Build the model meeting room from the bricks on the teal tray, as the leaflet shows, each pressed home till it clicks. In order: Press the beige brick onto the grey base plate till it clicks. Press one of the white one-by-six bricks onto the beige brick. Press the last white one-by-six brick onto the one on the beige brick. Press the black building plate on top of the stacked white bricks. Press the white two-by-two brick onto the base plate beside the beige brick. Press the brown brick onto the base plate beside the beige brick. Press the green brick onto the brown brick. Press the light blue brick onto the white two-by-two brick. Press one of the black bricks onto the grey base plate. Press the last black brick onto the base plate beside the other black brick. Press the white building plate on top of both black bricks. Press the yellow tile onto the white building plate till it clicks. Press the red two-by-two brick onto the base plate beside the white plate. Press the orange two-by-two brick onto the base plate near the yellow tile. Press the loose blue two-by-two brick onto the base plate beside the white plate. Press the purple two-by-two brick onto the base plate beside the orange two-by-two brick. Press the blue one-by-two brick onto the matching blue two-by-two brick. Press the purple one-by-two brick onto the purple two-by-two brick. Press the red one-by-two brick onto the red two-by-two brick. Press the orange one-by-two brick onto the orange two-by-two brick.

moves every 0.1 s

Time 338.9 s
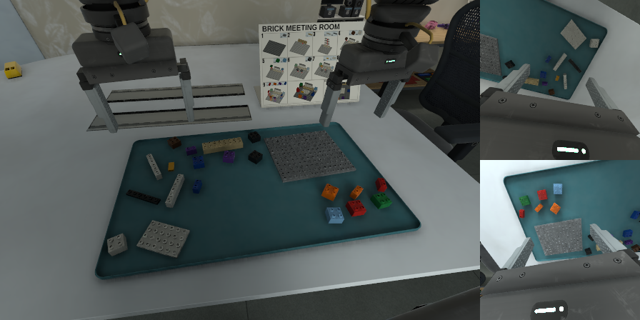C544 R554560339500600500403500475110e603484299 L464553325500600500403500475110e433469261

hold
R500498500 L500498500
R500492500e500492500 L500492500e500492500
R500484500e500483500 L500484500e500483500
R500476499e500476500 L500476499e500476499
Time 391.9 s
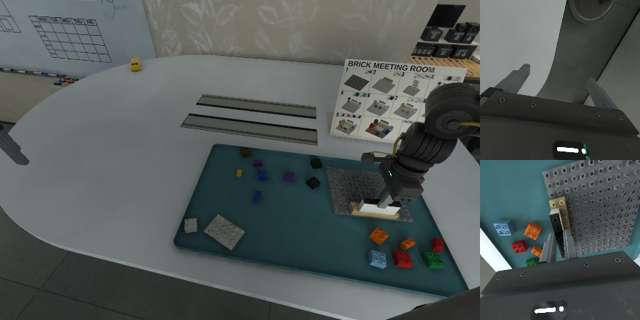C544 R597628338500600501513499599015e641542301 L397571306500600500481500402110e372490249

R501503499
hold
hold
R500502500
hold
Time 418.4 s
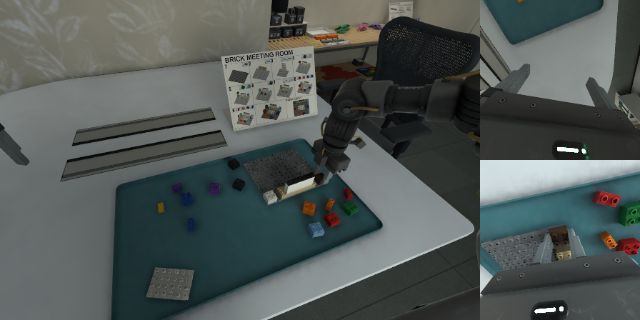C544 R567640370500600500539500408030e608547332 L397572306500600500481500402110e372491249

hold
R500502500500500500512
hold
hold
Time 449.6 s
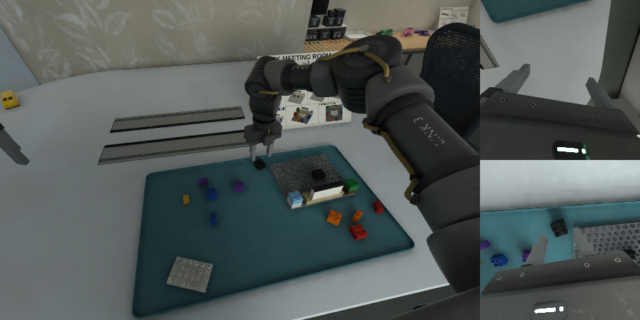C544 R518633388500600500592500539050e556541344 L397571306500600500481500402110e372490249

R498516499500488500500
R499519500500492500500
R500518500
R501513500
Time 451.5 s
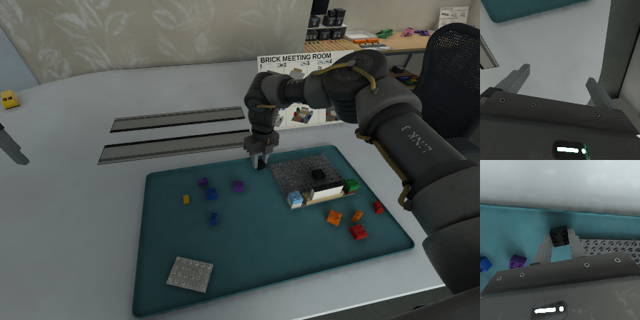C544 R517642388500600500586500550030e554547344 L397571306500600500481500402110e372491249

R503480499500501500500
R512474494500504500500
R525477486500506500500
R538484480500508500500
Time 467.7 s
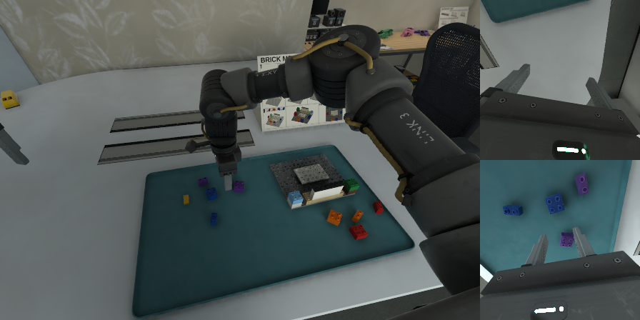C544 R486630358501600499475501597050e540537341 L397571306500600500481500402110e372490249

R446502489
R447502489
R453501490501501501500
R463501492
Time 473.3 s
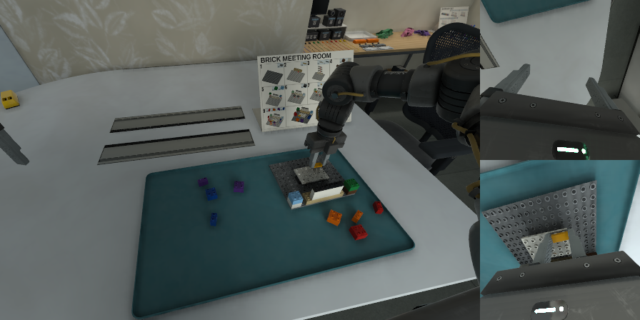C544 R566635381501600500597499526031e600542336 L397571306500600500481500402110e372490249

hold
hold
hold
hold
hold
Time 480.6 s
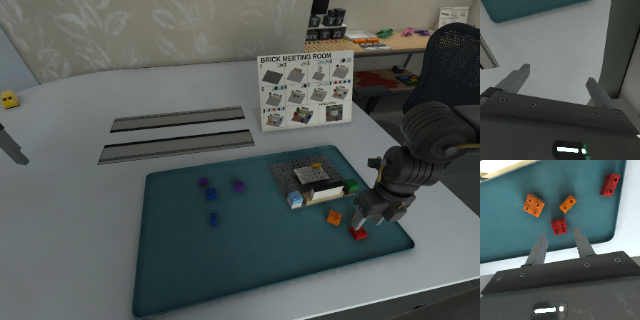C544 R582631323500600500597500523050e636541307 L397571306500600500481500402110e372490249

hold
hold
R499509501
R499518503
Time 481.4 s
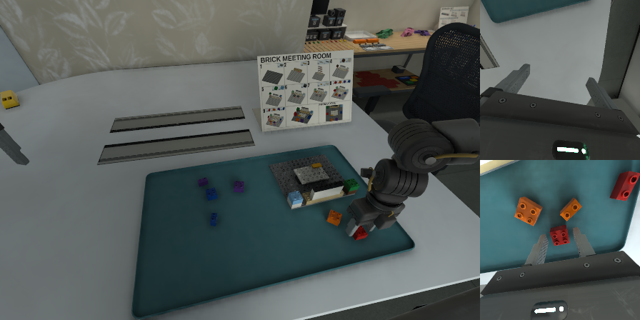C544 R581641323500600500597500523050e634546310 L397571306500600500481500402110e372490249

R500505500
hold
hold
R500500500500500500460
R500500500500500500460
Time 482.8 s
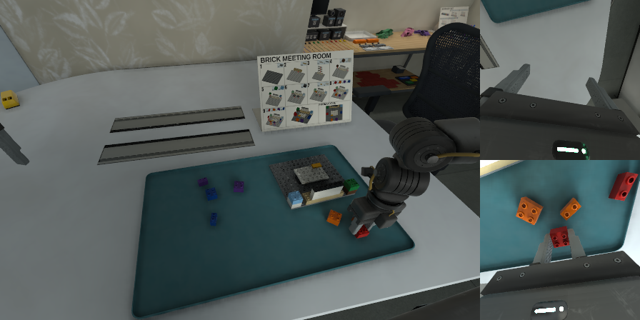C544 R581638324500600500597500523030e635545309 L397571306500600500481500402110e372490249

R500458509e501478494
R500460522500499500500
R500469536
R501483548
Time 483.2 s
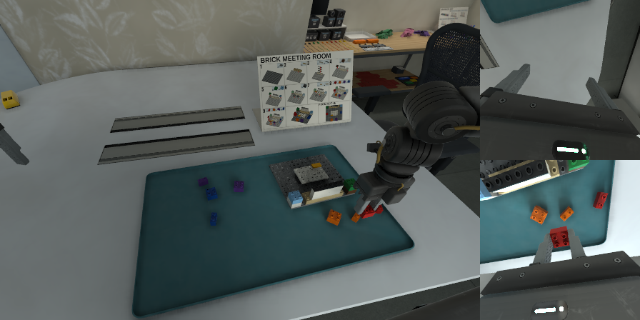C544 R581623332499600500597500524030e634538309 L397571306500600500481500402110e372491249

R501493554
R501498555e478490521
R501498555501499499500e476490522
R501498555
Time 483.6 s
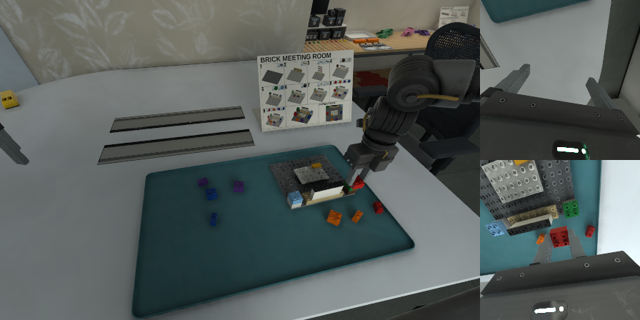C544 R582621353500600499597500524030e626534316 L397571306500600500481500402110e372490248

R501501553501499500500
R501509551
R501520546
R502533534
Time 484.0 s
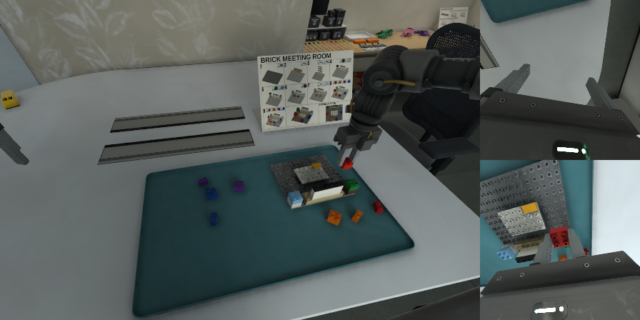C544 R582624374499600499597501525030e615535327 L397571306500600500481500402110e372490249

R501539521501499499500
R501535509
R501526502
R501516499
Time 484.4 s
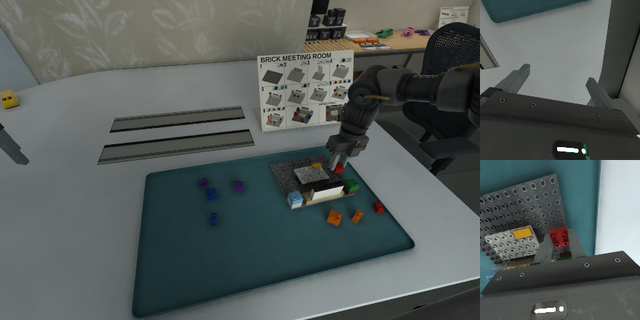C544 R582637379500600500597500526030e610542331 L397571306500600500481500402110e372490248

R500509498
R500505500
R500502500
hold
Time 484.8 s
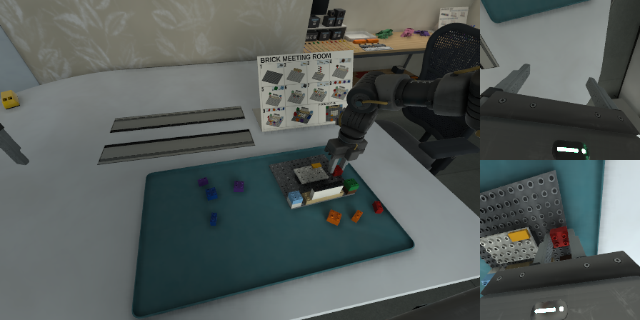C544 R582639379500600500597500526030e610544331 L397571306500600500481500402110e372490249

hold
hold
R500499501
R500497502
R499497502
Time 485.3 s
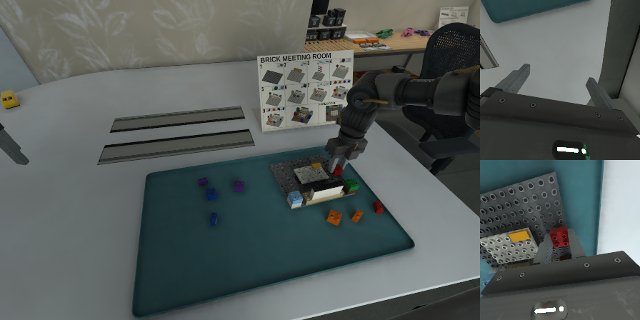C544 R582639379500600500597500526030e610544331 L397571306500600500481500402110e372490249

R499498502
R499500501
R500502500
R500504500
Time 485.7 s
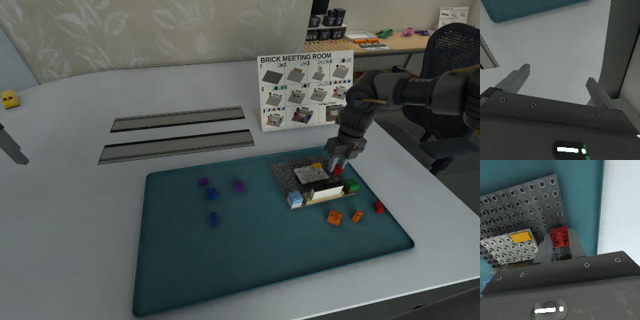C544 R582639380500600500597500526030e609544332 L397571306500600500481500402110e372490249

R500504500
R500505500
R500507500
R500510500e499503501
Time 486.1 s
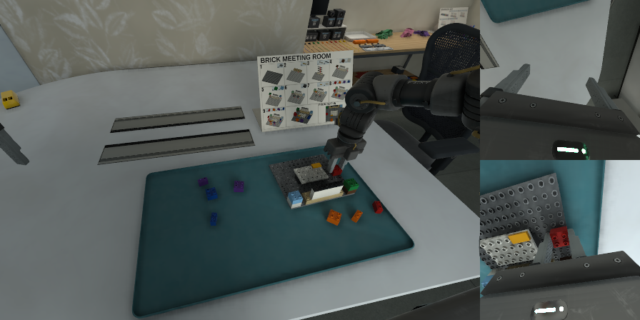C544 R582640380500600500597499526030e609544332 L397571306500600500481500402110e372491249

R500512500e499503501
hold
hold
R500506500
R500502500
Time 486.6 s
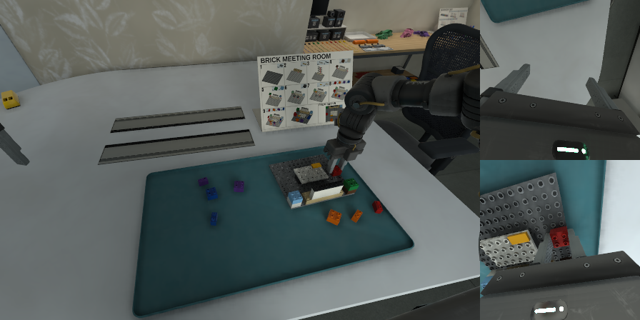C544 R582640380500600500597500526030e609544333 L397571306500600500481500402110e372491250

hold
hold
hold
R500501500500500501512
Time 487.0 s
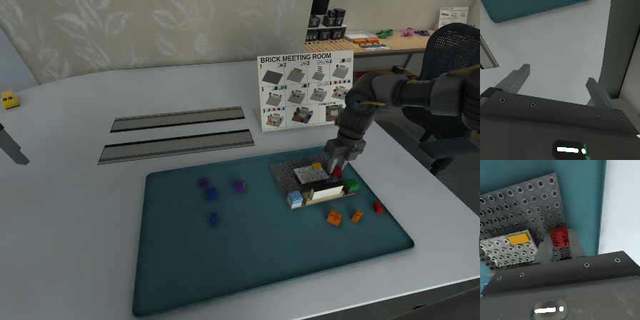C544 R582640380500600500597500526030e609544332 L397571306500600500481500402110e372490249

hold
hold
R500501500
R500498500
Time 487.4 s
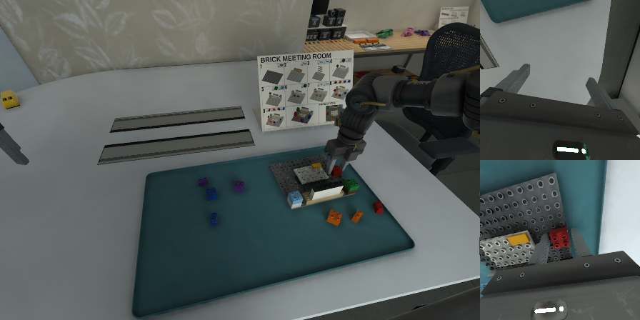C544 R582641380500600500597500526042e609544331 L397571306500600500481500402110e372490249

R500490500
R499479499500499500500
R498467494500494500500
R496462485500488499508
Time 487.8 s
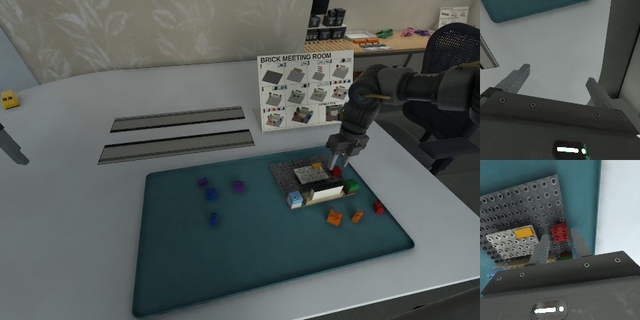C544 R582633379500600500596500529042e610540330 L397571306500600500481500402110e372490249

R492467471500484499500
R488477459500482500500
R486487451499481500500e520489483
R485494449499481500500e517492485
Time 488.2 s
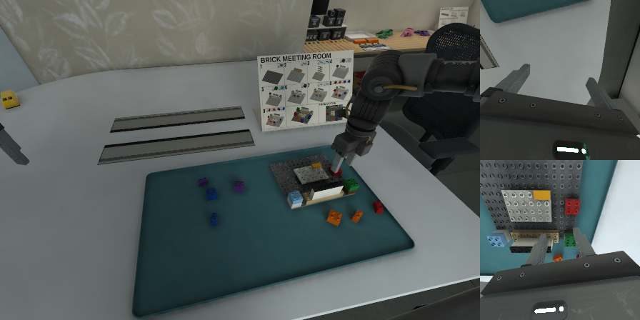C544 R578623365500600501586500551050e618533324 L397571306500600500481500402110e372491249

R485498447499481500500e513496488
R485500447499481500500e511498490
R485505449499481500500
R486511453499482500500
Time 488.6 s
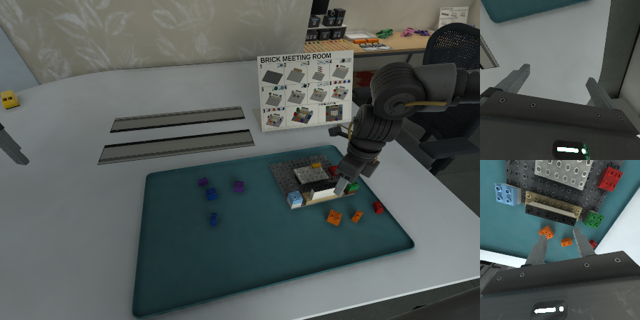C544 R572623344500600501570499572050e622532320 L397571306500600500481500402110e372490249

R489516465499485500500
R494518479499489501500
R497517491499493501500
R499512497499496500500
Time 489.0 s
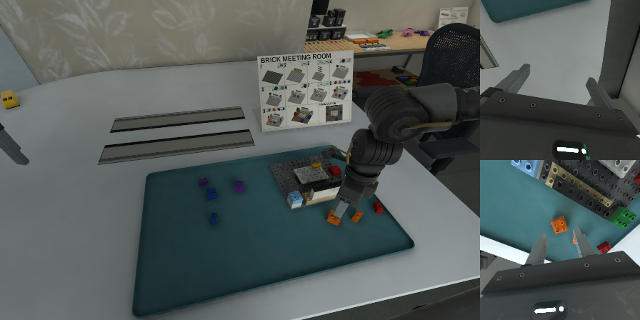C544 R569629334500600500557500582050e622536321 L397571306500600500481500402110e372491249

R500506500
hold
hold
hold
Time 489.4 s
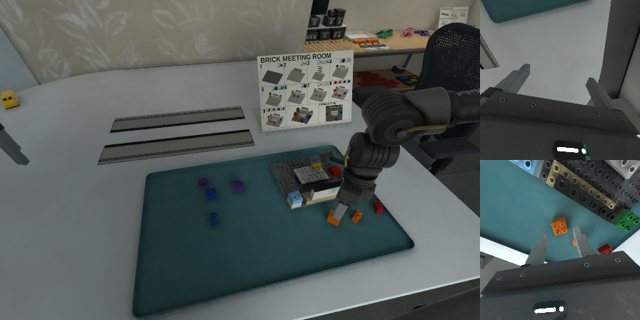C544 R568631334500600500556500583050e622537321 L397571306500600500481500402110e372490249

hold
R500509500500497500500
R499518500500495500500
R499524500500496500500
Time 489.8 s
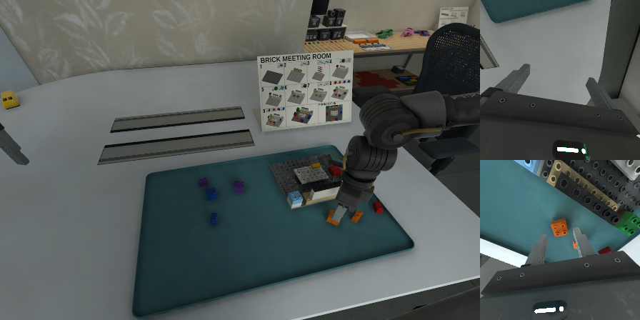C544 R568634334500600500553500585050e621539323 L397571306500600500481500402110e372491249

R499522501
R500517500500499501500
R500511500
hold
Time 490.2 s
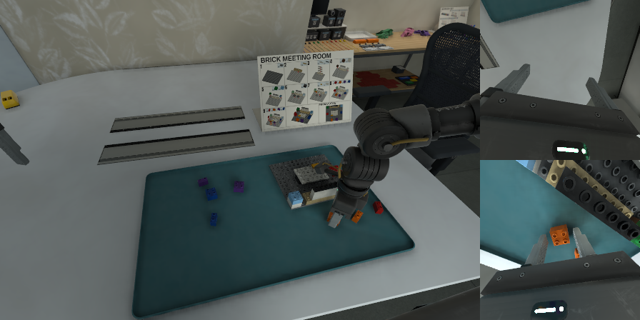C544 R568641334500600499551501586050e621543324 L397571306500600500481500402110e372491249

hold
hold
R500500500501500500460
R500500500500500500460
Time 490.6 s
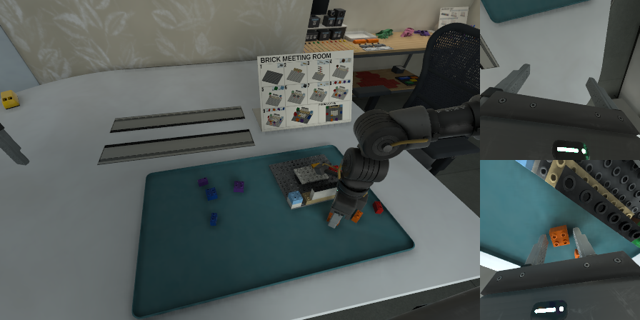C544 R568642334500600500551500586050e621544324 L397571306500600500481500402110e372491249

R500500499500500500460
hold
hold
hold
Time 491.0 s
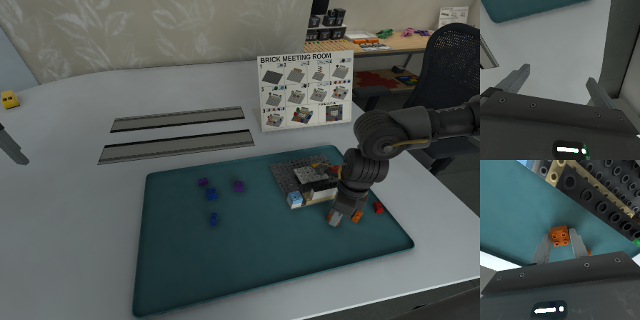C544 R568642334500600500551500586031e621544324 L397571306500600500481500402110e372491249

R500500500500500500464
hold
hold
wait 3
R500489500e498490499
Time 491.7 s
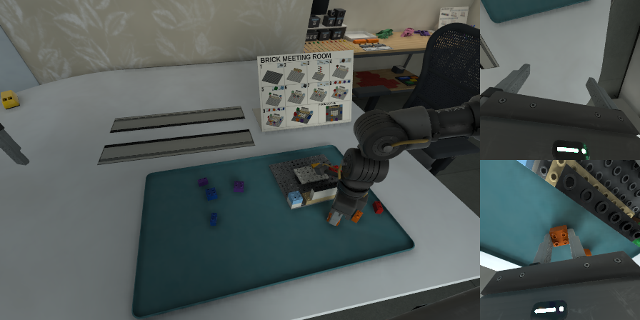C544 R568642334500600500551500586030e621544324 L397571306500600500481500402110e372491249

R500477501500502500500
R499462504500507500500
R499455509500512499500
R497456521500514499500
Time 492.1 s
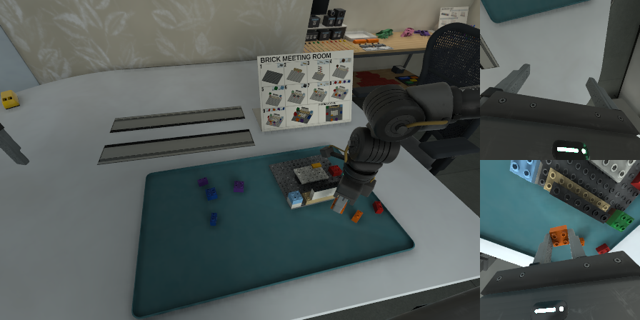C544 R568626337500600501560500580030e622536321 L397571306500600500481500402110e372490249

R496466534499515500500
R494483546499515500500e483486510
R494496554500515500500
R494504557501516499500
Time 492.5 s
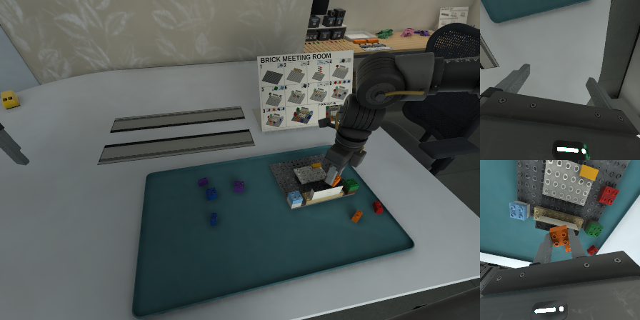C544 R566620355500600499576501565030e615530325 L397571306500600500481500402110e372490249

R494506557501516500500
R494506556501515500500
R494507556501515500500
R494510555501516499500
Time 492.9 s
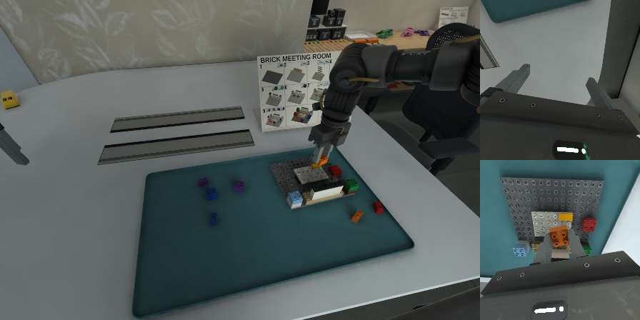C544 R563623378499600499588501547030e602532333 L397571306500600500481500402110e372491249

R494516553501516499500
R495526543501515499500
R497535531501513500500
R499534517501509500500
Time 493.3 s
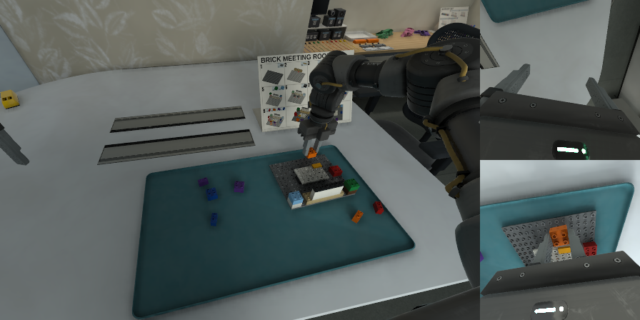C544 R562633393500600499596501529030e587541340 L397572306500600500481500402110e372490248

R501527506501505500500
R501517500
R501510499
R500504500
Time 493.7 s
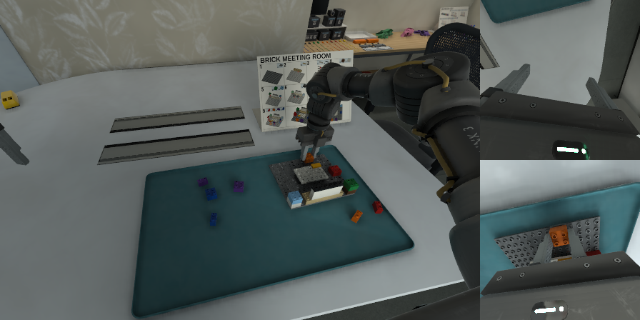C544 R562639394500600500596500527030e584547342 L397571306500600500481500402110e372491249

hold
hold
hold
hold
R500504500
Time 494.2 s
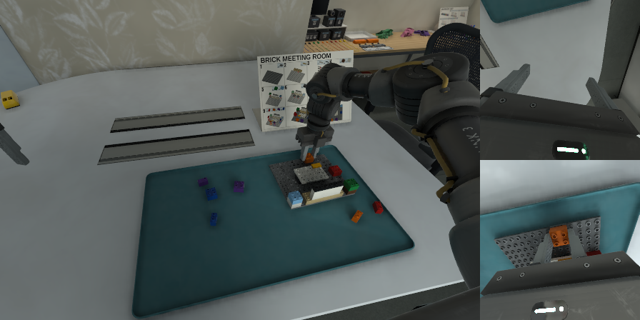C544 R562639394500600500596500527030e584547342 L397571306500600500481500402110e372491249

R500507500
R500510500
R500512500500500500500
R500510500
hold
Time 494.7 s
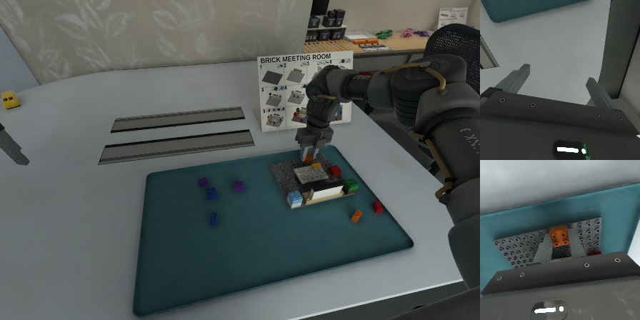C544 R562640395500600500596500526030e584548343 L397572306500600500481500402110e372491250

R500506500
R500503500
R500502500
hold
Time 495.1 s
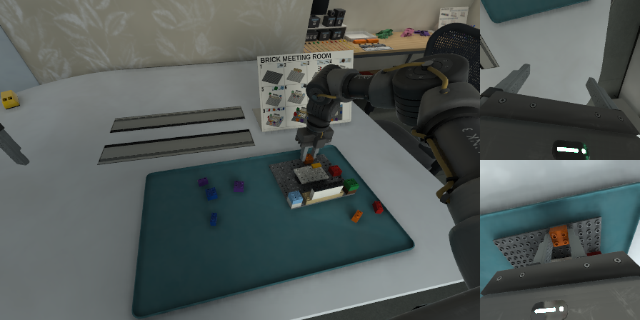C544 R562640394500600500596500526030e585547342 L397571306500600500481500402110e372491249

hold
R500502500500500500512
hold
hold
R500500500
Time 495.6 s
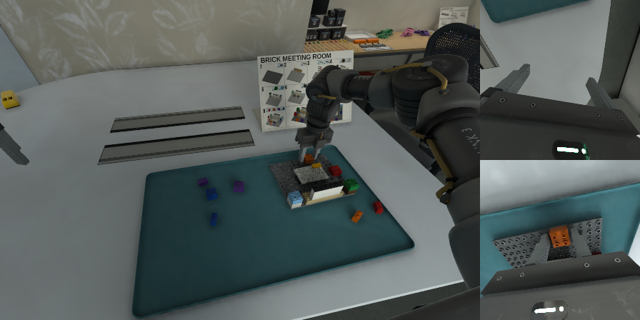C544 R562641394500600500596500526042e585548342 L397571306500600500481500402110e372490249

R500497499
R500488499
R499479499500500500508e501483498
R491474496
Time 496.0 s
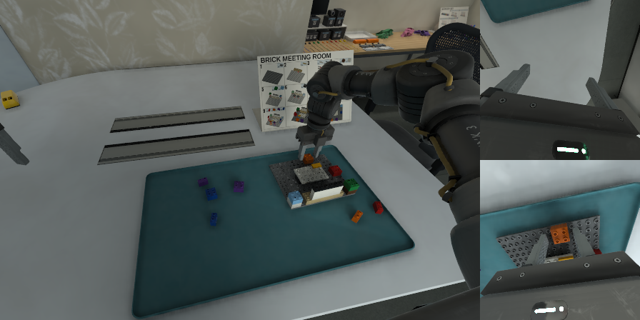C544 R561637394500600500596500526050e585545341 L397571306500600500481500402110e372490249

R480475491
R465482484500499500500
R454491479
R448498476
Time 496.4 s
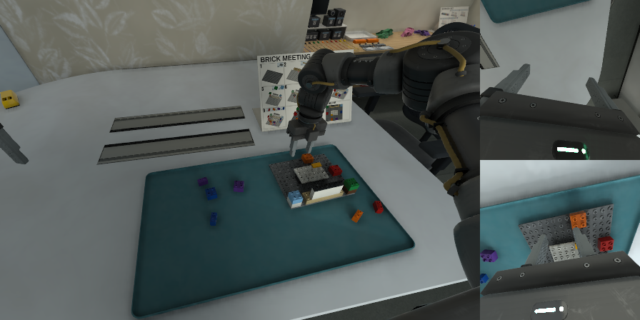C544 R549629389500600501596500527050e583539341 L397571306500600500481500402110e372490249

R448500476499499500500
R447501476
R447501476500499500500
R447501475500499500500
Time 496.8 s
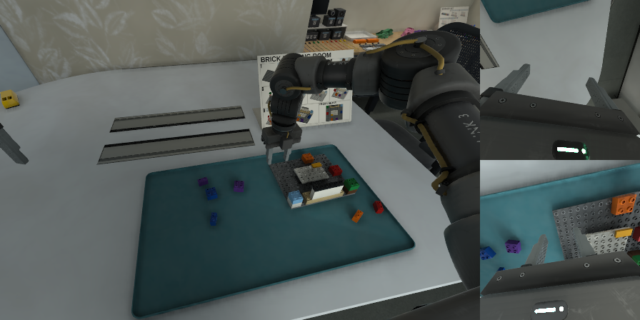C544 R528629379500600500596500528050e573539343 L397571306500600500481500402110e372490249

R447501475
R448502476500499500500e462501502
R448502476e461499500
R448501476500498500500e459499498
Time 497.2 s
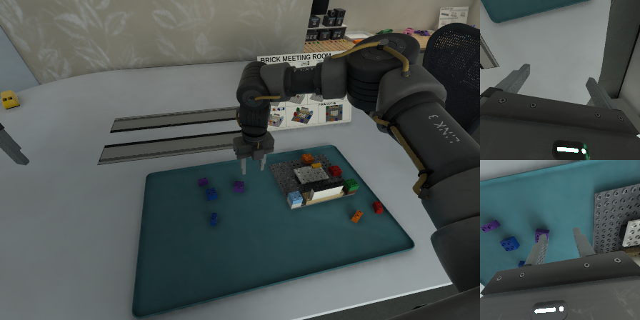C544 R507630369500600500596499529050e558540344 L397572306500600500481500402110e372491249

R448501475e456495495
R449500476e455496493
R452500478500499501500e459499492
R460501481e465502492
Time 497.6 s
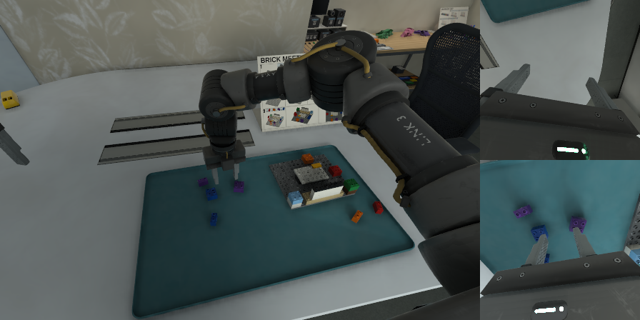C544 R486631360500600500595500531050e540539341 L397572306500600500481500402110e372491249

R470501486
R481501491
R489500495
R496500498
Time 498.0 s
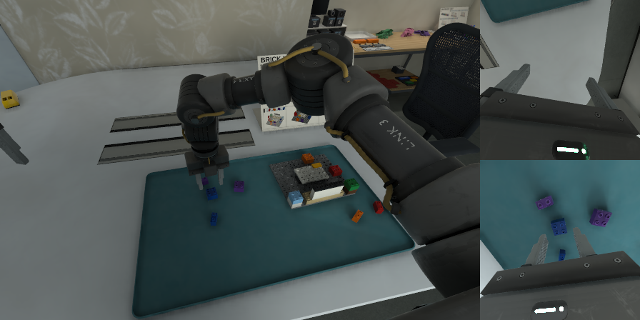C544 R477631355500600500595500531050e532539339 L397571306500600500481500402110e372490249

hold
hold
hold
R499509500
R499518500
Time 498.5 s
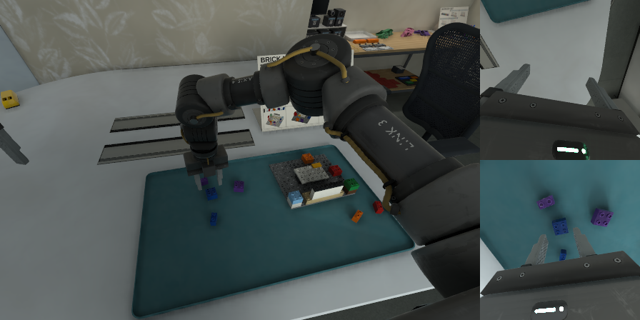C544 R477632355500600500595500531050e532540339 L397571306500600500481500402110e372490249

R499524500
R500522500
R500517500500499500500
R500511500
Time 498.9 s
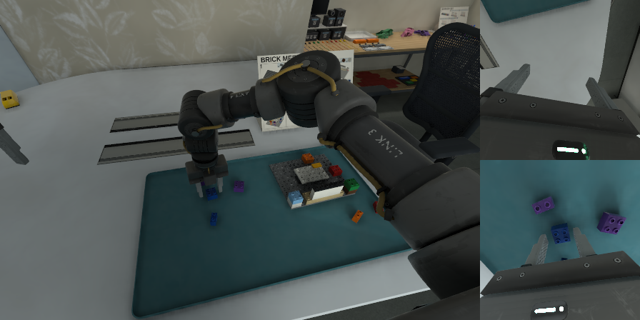C544 R477640355500600500595500532050e530546339 L397571306500600500481500402110e372490249

R500505500
hold
hold
R500500500500500500460
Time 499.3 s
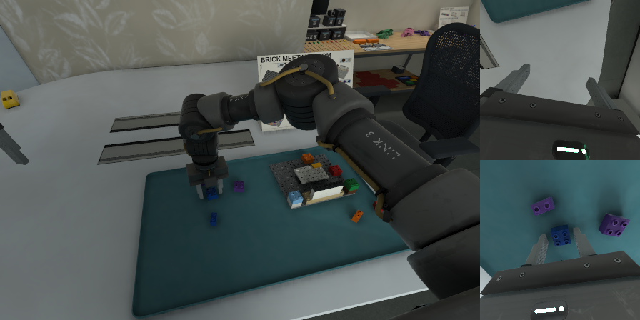C544 R476642355500600500595500532050e530547339 L397571306500600500481500402110e372490249

R500500500500500500460
R500500500500500500460
R500500499500500500460
R500500499500500500469
